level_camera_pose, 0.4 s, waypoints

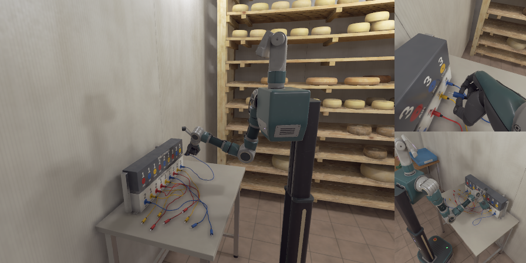R -85 582 1478, -51 86 -4, 33 24 92, 2, tips 18 34 106, 19 57 108, 6 44 65, -10 42 57, -22 41 52. Base. Camera 733, -1 27 96, 100 2 0
R479645620449586496533524592002t500500500i500500500m500500500r500500500l500500500 B500500500

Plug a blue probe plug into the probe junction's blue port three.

R473645621451587497536523590000t501503499i501497498r500500499 B500499500
